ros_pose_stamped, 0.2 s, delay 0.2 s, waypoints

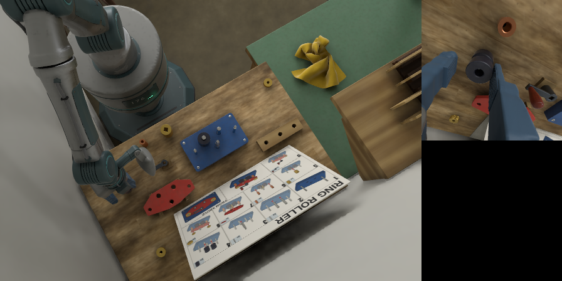R 468 -160 36, 14 2 -99, -16 99 0, 54. Camera 633 26 1033, -15 9 -98, 52 85 0
pose: {position: {x: 0.4684, y: -0.1605, z: 0.0357}, orientation: {x: -0.082, y: 0.994, z: 0.003, w: 0.069}}
gripper: {position: 0.0544}

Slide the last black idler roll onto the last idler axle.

pose: {position: {x: 0.4685, y: -0.1606, z: 0.0353}, orientation: {x: -0.082, y: 0.994, z: 0.003, w: 0.069}}
gripper: {position: 0.0234}
